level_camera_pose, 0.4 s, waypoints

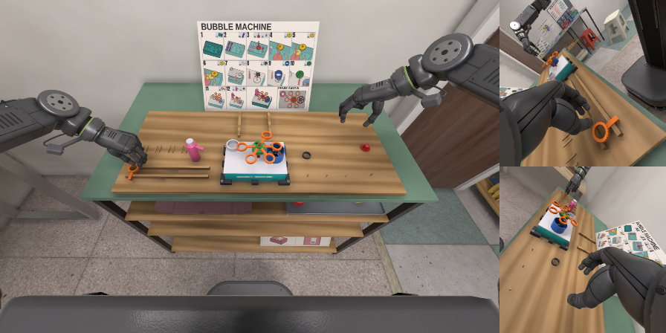R 288 361 411, -1 100 0, -93 -1 37, 46, tips 13 10 104, 20 69 105, 5 69 106, -8 34 56, -18 34 49. L -330 456 337, 7 100 0, -99 6 10, 12, tips 12 -27 104, 20 -52 105, 5 -52 106, -8 -34 55, -18 -33 50. Base. Head 0 54. Camera 522, 0 82 58, 100 0 0
R572590353499600500407499537046t500500500i500500500m500500500r500500500l500500500 L417614334507600500401506510012t500500500i500500500m500500500r500500500l500500500 B500500500 E500500

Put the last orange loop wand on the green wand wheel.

L414616334506600500402506517012r500499499
